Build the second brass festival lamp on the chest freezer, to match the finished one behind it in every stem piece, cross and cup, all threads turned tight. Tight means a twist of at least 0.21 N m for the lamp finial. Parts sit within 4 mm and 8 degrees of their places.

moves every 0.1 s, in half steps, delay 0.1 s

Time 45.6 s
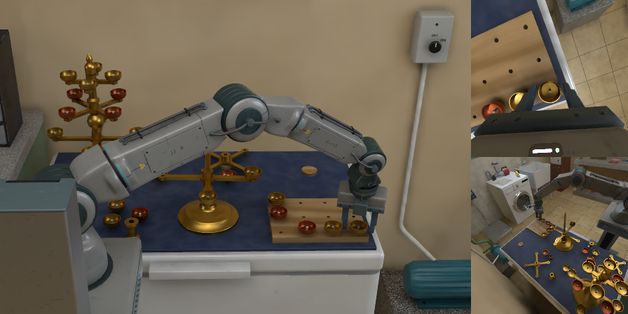C529 R579746601505598520597500475055e503649560

R500500500500500500460
R500500500500500500460
R500500500500500500460
R500500500500500500490
R500490500500500500490
R500474500500500500490
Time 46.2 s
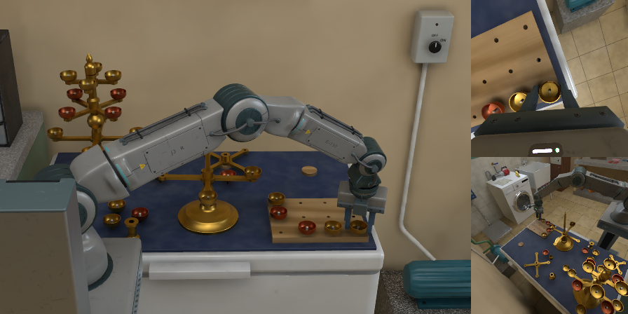C529 R579746601505598520597500475043e503650560

R490462510500494500500
R473460527500486500500
R450460546500476500500
R433458560500466500500e472454514
R425458566500462500500e470456515
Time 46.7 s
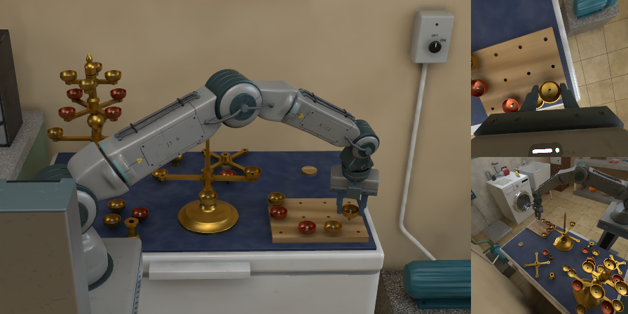C529 R572737608503598521599500488043e500642562

R422460566499462501500e467460518
R418462565499462501500
R415464562500462500500
R413464558501462501500
R413464555501462501500
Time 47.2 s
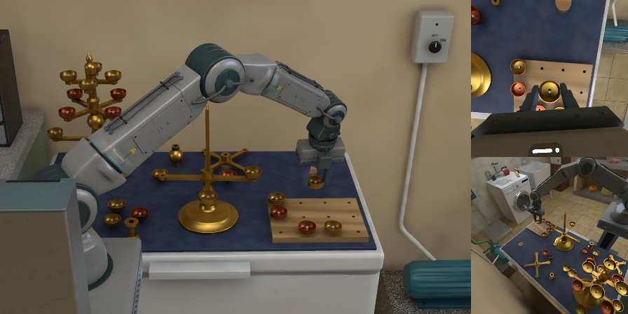C529 R551727624496598520597499522043e491631566

R411466552500462500500
R405468546500462500500
R399468543499460501500
R399468538499460501500
R397470532500462500500e462464501
